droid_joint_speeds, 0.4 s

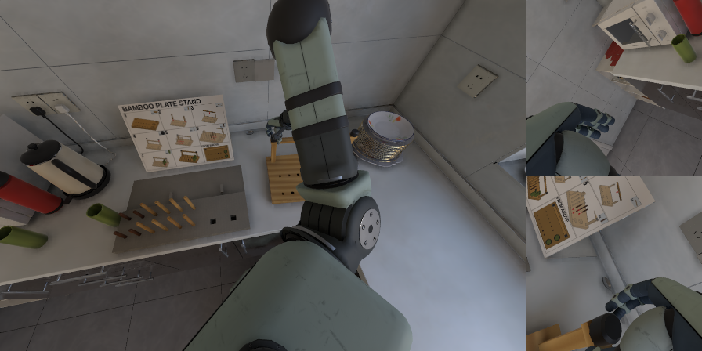R joints 138 17 -52 117 -41 12 -25, 418 -472 988, 0 -1 -100, 97 -24 0, 41, tips 12 12 104, 19 66 105, 5 66 105, -8 34 55. L joints 157 -8 -58 120 -31 -11 6, 410 455 1155, 0 0 -100, -82 -58 -1, 81, tips 13 10 103, 18 -89 104, 3 -89 105, -11 -90 102. Torso joints 780. Base. Head -48 56. Camera 101 -53 1500, 37 -41 -83, -74 -67 0

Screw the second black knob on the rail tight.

[-0.21, 0.59, -0.04, -1.02, -0.95, -1.28, -1.32, 0.49, 0.000, 0.000, 0.000, 0.000, 0.000, 0.000, 0.000, 0.000, 0.000, 0.000, 0.000, 0.000, 0.00, 0.00, 0.00, 0.00, 0.00, 0.00, 0.00, 0.00, 0.000, 0.000, 0.000, 0.000, 0.000, 0.000, 0.000, 0.000, 0.000, 0.000, 0.000, 0.000, 0.000, 0.000, 0.000, 0.000, 0.00, 0.00]
